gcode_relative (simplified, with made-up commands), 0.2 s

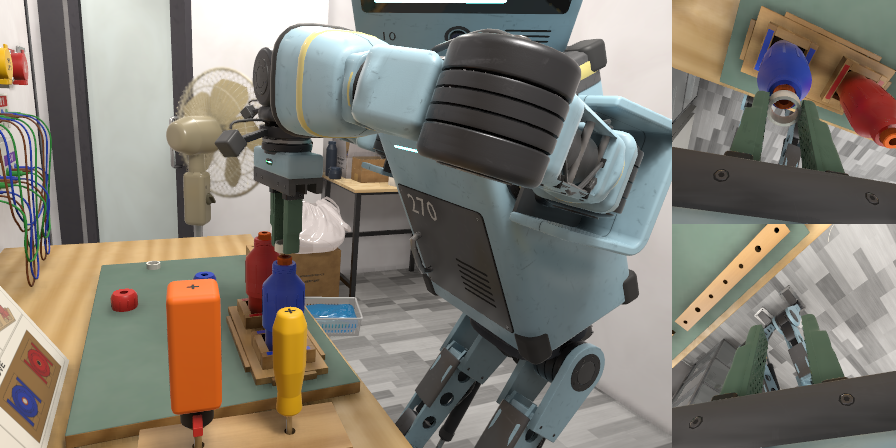R 313 -296 212, 0 0 -100, -46 -89 0, 31. L 421 107 195, 0 0 -100, 17 -99 0, 26. Base. Camera 593 705 383, -37 -90 -25, -93 37 5

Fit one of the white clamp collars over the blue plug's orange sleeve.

T2 G91 G1 X-0.6 Y0.3 Z-1.2 A0.0 B-0.2 C-0.1 S20.2
